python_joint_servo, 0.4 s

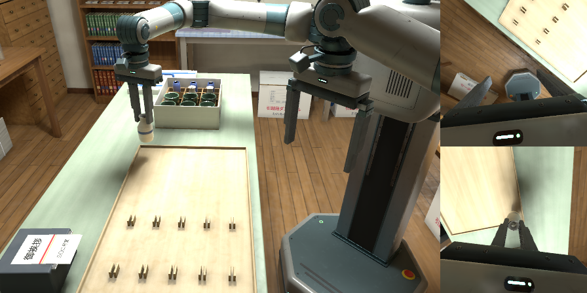R joints 95 63 -93 90 -88 92 2, 614 -484 141, 0 0 -100, 43 -90 0, 29. L joints 95 23 -73 104 -81 107 -97, 550 66 257, 0 0 -100, 0 -100 0, 128. Torso joints 655. Base. Camera 1094 366 632, -58 -62 -53, -73 68 0
right.servo_j([1.663, 1.098, -1.618, 1.568, -1.531, 1.600, 0.028])
right.gripper.move(0.029)
left.servo_j([1.652, 0.409, -1.269, 1.821, -1.412, 1.874, -1.695])
left.gripper.move(0.128)
torso.move(0.655)
base.move(0.000, 0.000, 0.000)

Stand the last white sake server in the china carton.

right.servo_j([1.730, 1.150, -1.586, 1.599, -1.504, 1.691, 0.011])
right.gripper.move(0.018)
left.servo_j([1.652, 0.409, -1.269, 1.822, -1.412, 1.874, -1.693])
